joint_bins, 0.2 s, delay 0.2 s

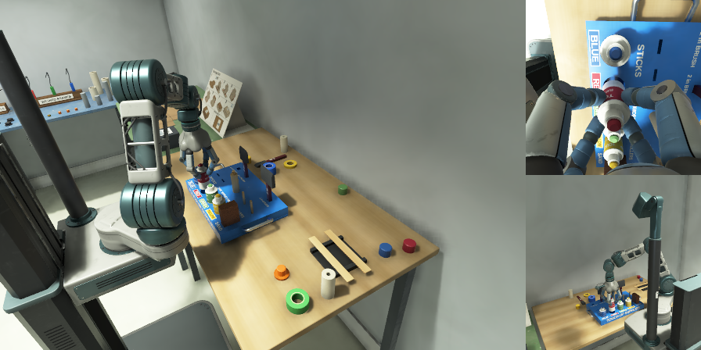R joints 59 -118 15 106 1 60 102, 334 168 127, 0 -2 -100, 72 -69 2, 35, tips 0 -26 156, 27 0 156, 0 28 156, -27 0 157. Torso joints 572. Base. Camera 132 -776 676, 35 77 -53, 88 -46 -8

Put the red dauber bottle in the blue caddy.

128 128 128 128 128 128 128 32 128 128 128 128 128 128 128 128 128 128 128 128 128 128 128 128
